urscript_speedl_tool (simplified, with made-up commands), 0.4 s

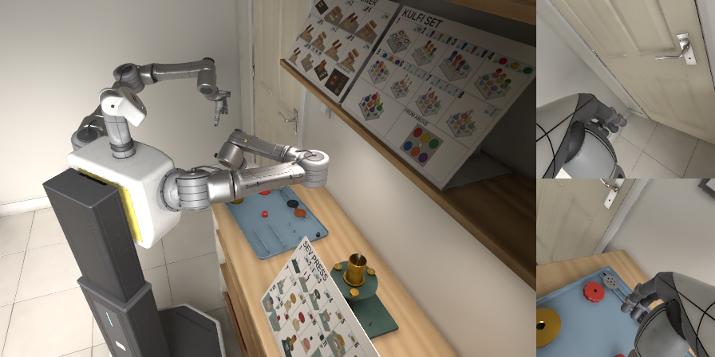R -70 941 1232, 1 100 -1, 74 0 67, 73, tips 11 6 133, 26 96 135, 7 95 135, -11 44 71. L -209 765 1518, 0 100 0, -16 0 -99, 104, tips 9 10 133, 25 -112 135, 6 -113 135, -11 -113 131. Base. Camera 1083, 0 59 81, 100 -1 0

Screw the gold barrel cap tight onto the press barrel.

right: speedl(in_tool([0.200, 0.014, 0.122, 0.00, 0.00, -0.43]), a=5)
right: rq_move(75)
right: set_thumb([0.000, 0.000, 0.000])
right: set_index([0.000, 0.000, 0.000])
right: set_middle([0.000, 0.000, 0.000])
right: set_ring([0.000, 0.000, 0.000])
left: speedl(in_tool([-0.002, -0.001, 0.000, 0.00, 0.00, 0.00]), a=5)
left: rq_move(0)
left: set_thumb([0.000, 0.000, 0.000])
left: set_index([0.000, 0.000, 0.000])
left: set_middle([0.000, 0.000, 0.000])
left: set_ring([0.000, 0.000, 0.000])
set_base([0.000, 0.000, 0.000])
